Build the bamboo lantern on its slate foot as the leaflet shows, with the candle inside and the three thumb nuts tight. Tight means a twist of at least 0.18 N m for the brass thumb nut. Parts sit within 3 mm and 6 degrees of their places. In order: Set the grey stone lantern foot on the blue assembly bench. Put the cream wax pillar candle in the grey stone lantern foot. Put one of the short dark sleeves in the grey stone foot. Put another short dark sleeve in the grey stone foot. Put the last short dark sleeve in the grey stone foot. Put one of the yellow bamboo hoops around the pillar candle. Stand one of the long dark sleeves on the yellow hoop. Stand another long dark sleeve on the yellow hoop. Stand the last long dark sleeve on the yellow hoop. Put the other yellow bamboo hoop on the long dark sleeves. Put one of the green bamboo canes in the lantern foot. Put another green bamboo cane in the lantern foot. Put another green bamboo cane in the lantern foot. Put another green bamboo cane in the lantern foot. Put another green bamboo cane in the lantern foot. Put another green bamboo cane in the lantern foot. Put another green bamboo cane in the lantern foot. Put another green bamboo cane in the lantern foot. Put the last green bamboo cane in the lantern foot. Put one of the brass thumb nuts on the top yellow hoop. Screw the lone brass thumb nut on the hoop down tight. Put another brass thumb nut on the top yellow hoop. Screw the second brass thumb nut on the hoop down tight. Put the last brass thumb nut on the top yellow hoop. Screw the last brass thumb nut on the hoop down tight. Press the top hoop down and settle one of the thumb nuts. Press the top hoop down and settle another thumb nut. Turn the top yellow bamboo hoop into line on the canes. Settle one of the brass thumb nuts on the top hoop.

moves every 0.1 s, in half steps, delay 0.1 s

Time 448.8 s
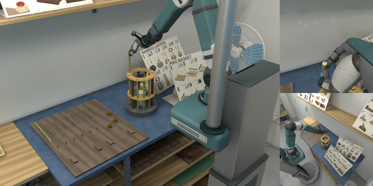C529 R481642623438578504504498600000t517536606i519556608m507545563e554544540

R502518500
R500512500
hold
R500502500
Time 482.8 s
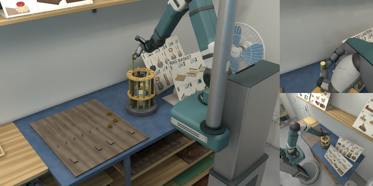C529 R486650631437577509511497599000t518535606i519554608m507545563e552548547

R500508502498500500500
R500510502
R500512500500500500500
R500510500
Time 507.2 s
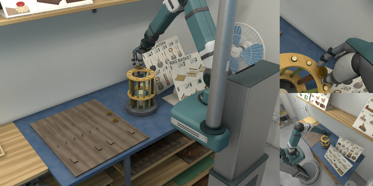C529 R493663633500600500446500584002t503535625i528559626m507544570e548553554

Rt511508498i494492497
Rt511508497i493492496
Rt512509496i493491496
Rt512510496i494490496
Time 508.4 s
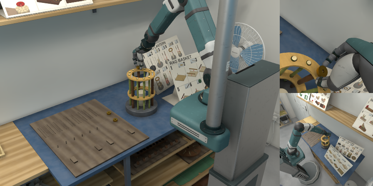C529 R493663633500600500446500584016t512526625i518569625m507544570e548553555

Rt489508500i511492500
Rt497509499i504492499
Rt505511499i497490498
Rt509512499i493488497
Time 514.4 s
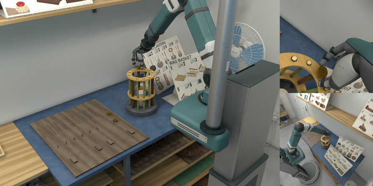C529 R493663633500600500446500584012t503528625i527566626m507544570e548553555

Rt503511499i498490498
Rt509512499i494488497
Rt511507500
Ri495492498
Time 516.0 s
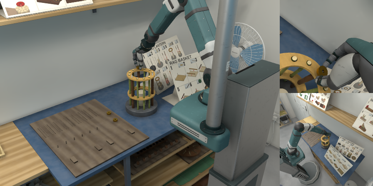C529 R493663633500600500446500584014t515527625i515568625m507544570e548553555

Rt487503500i513497500
Rt486507500i514493500
Rt491508499i508492499
Rt500510499i501491499
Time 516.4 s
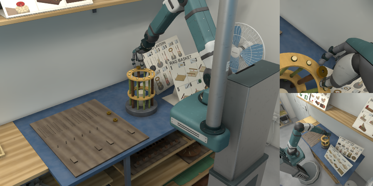C529 R493663633500600500446500584010t500529625i530565626m507544570e548553555

Rt508512499i495489498
Rt510512499i494488497
Rt510507500i495492498
Rt510506499i495493497
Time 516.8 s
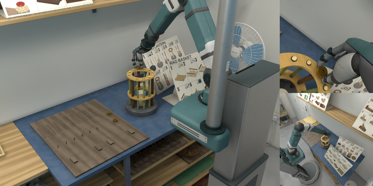C529 R493663633500600500446500584000t502536625i529558625m507544570e548553555

Rt511506499i494493497
Rt511507498i494492497
Rt511508497i493492496
Rt512509497i494491496
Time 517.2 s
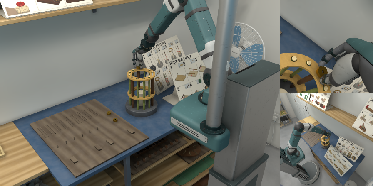C529 R493663633500600500446500584005t505532625i525561626m507544570e548553555

Ri494491496
Rt510511497
Ri497489497
Rt503498499i498502500
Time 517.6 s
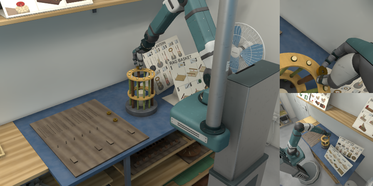C529 R493663633500600500446500584009t513530625i517565625m507544570e548553555

Rt501496499i499504500
R500500500t499496500i501504500
Rt494498500i505502500
Rt489501500i511498500
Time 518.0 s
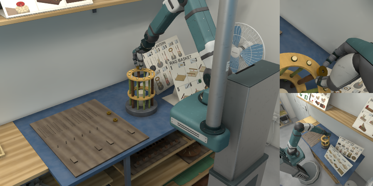C529 R493663633500600500446500584015t514526624i516568625m507544570e548553555

Rt486506500i514494500
Rt489508500i511493500
Rt496509500i504492499
Rt505511499i497490498
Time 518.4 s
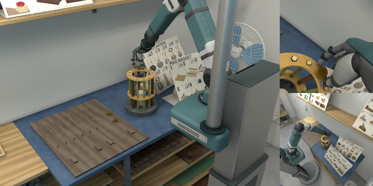C529 R493663633500600500446500584007t499531625i531563626m507544570e548553555

Rt509512499i493488497
Rt510507500i494492498
Rt510506500
Rt510507499i495492497
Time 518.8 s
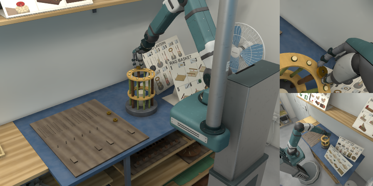C529 R493663633500600500446500584002t502535625i527559626m507544570e548553555

Rt511508498i495492497
Rt511508497i494492496
Rt511509497i494492496
Rt511510496i494491496
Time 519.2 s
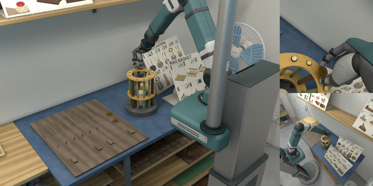C529 R493663633500600500446500584006t507532625i523562626m507544570e548553555

Rt510511497i495490497
Rt509512497
Rt503499500i497501500
Rt502497500i499503500
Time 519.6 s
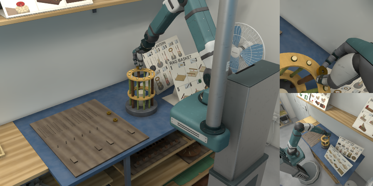C529 R493663633500600500446500584010t514530625i516565626m507544570e548553555

Rt501495500i500504500
Rt497497500i503503500
Rt491500500i509500500
Rt486505500i513496500
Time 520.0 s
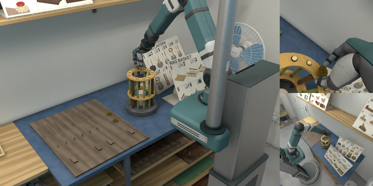C529 R493663633500600500446500584016t513525625i517569626m507544570e548553555

Rt486508499i513493499
Rt493508499i507492499
Rt502510499i500491498
Rt508512499i494489497
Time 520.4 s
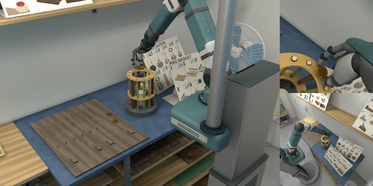C529 R493663633500600500446500584005t499533624i531561625m507544570e548553555

Rt509511499i493489497
Rt510507500i495492498
Ri495493498
Rt512507499i495493497
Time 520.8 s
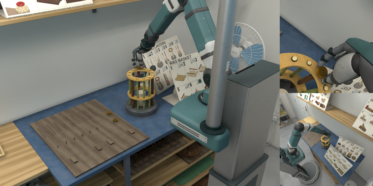C529 R493663633500600500446500584002t502535625i528559625m507544570e548553555

Rt512507498i494492497
Rt512508497i494492496
Rt512510496i494491496
Ri495490496
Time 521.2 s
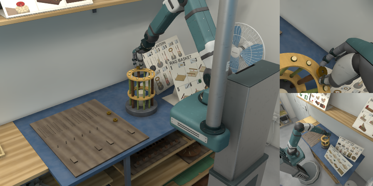C529 R493663633500600500446500584007t508531625i522563625m507544570e548553555

Rt509512497i495489497
hold
Rt502498500i498502500
Rt500495500i500505500
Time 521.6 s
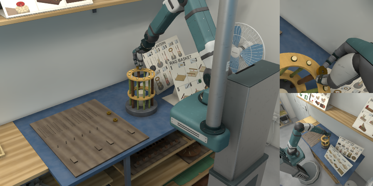C529 R493663633500600500446500584010t515530625i515565626m507544570e548553555

Rt499496500i502504500
Rt494498500i507502500
Rt488503500i512497500
Rt485507500i513494500
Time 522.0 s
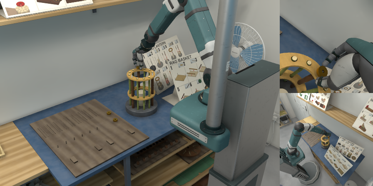C529 R493663633500600500446500584016t511526625i519569626m507544570e548553555

Rt489508499i509493499
Rt498509499i502492499
Rt506511499i496489498
Rt510512499i494488497
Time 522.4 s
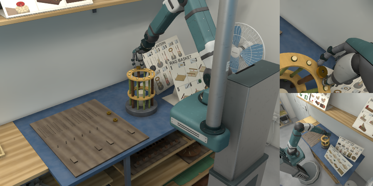C529 R493663633500600500446500584003t500534625i530560625m507544570e548553555

Rt511507500i495492498
hold
Rt511506499i495493497
Rt511507498i494492497
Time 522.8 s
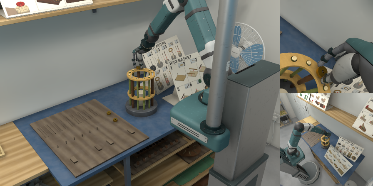C529 R493663633500600500446500584003t503534625i527560626m507544570e548553555

Rt511508497i493492496
Rt512509497i494491496
Ri494490496
Rt510511497
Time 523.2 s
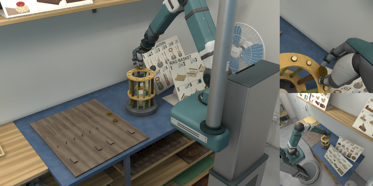C529 R493663633500600500446500584008t509531625i521563625m507544570e548553555

Ri497489497
Rt503499499i498501500
Rt502496499i499504500
Rt500496500i500505500
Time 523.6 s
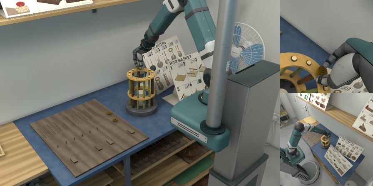C529 R493663633500600500446500584011t514529625i515566626m507544570e548553555

Rt496497500i504503500
Rt489501500i510499500
Rt486505500i514495500
Rt487508500i512493500
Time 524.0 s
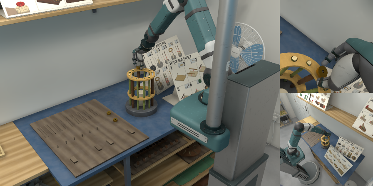C529 R493663633500600500446500584015t508526625i522568626m507544570e548553555

Rt495509499i506492499
Rt503511499i498490498
Rt509512499i494488497
Rt511507500i494491498
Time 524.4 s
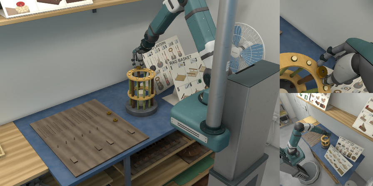C529 R493663633500600500446500584001t500536624i529559625m507544570e548553555

hold
Rt511507499i495493497
Rt510507498i494492496
Rt511508497i494492496
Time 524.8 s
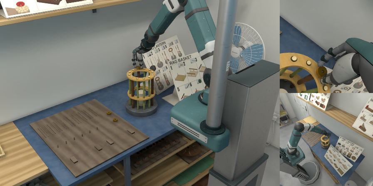C529 R493663633500600500446500584003t504534625i527560626m507544570e548553555

Rt512509497i494492496
Ri494491497
Rt511511497i495490497
Ri496489497
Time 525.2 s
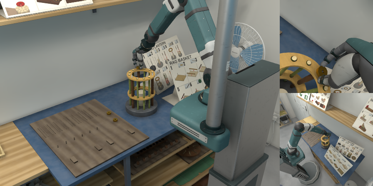C529 R493663633500600500446500584009t510530625i519564625m507544570e548553555

Rt504500500i497500500
Rt502497500i498503500
Rt501495500i500504500
Rt498497499i502503499
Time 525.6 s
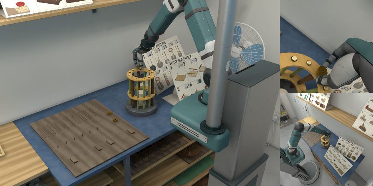C529 R493663633500600500446500584013t514528625i515567626m507544570e548553555

Rt492499500i507501500
Rt487504500i513497500
Rt486507500i514493500
Rt491508499i508492499
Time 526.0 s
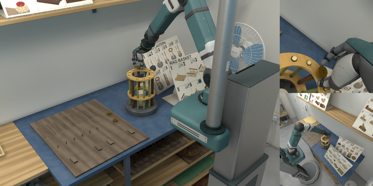C529 R493663633500600500446500584013t505527625i525567626m507544570e548553555

Rt500510499i500491499
Rt508512499i495489498
Rt510512499i494488497
Rt510507500i495492498
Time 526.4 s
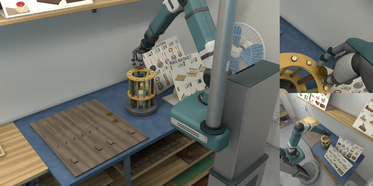C529 R493663633500600500446500584001t501536624i529559625m507544570e548553555

Rt511506499i495492497
Ri494493497
R500502500t511508498i494492497
Rt511509497i493492496
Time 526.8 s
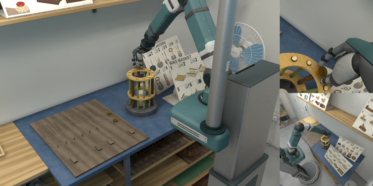C529 R493663633500600500446500584004t504533625i526561626m507544570e548553555

Rt512510497i494491496
Ri494490496
Rt510512497
Ri498489497
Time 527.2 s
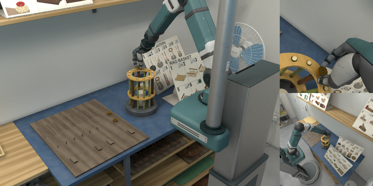C529 R493663633500600500446500584009t511530625i518564625m507544570e548553555

Rt503499499i498502500
Rt501496499i499505500
Rt500495500i501504500
Rt495497500i505502500
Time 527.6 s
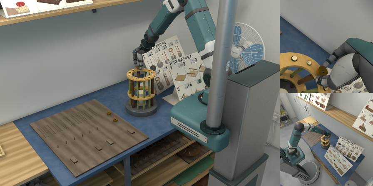C529 R493663633500600500446500584013t514527624i515568626m507544570e548553555

Rt489501500i511498500
Rt485506500i513494500
Rt489508500i511492500
Rt496509500i504492499
